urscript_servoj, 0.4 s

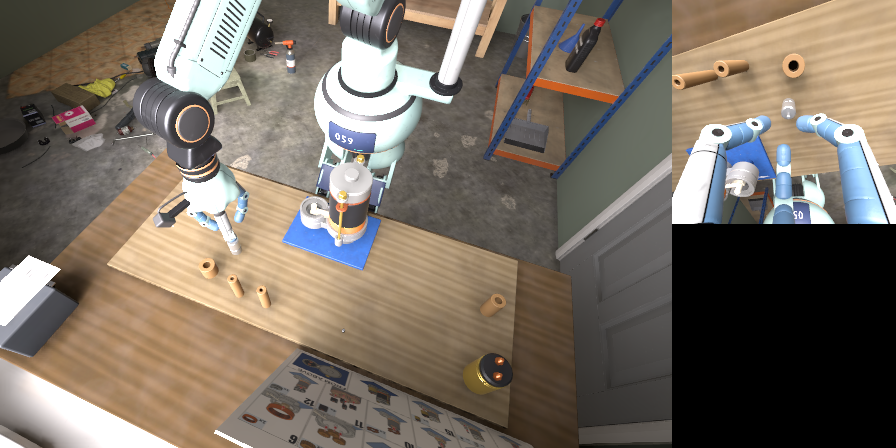R joints 12 31 90 6 50 119, 516 -97 911, 0 5 -100, -70 -71 -4, 35, tips 0 -26 147, 22 12 146, -22 12 146. Torso joints 251. Base. Camera 782 206 1438, -54 -17 -82, -36 93 4
servoj([0.2039, 0.5447, 1.5752, 0.1060, 0.8790, 2.0778])
rq_move(193)
set_thumb([0.000, -0.026, 0.147])
set_index([0.022, 0.012, 0.146])
set_middle([-0.022, 0.012, 0.146])
set_torso([0.251])
set_base([0.000, 0.000, 0.0000])

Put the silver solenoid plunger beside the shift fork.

servoj([0.2099, 0.5788, 1.5841, 0.1120, 0.8293, 2.0638])
set_thumb([0.000, -0.026, 0.146])
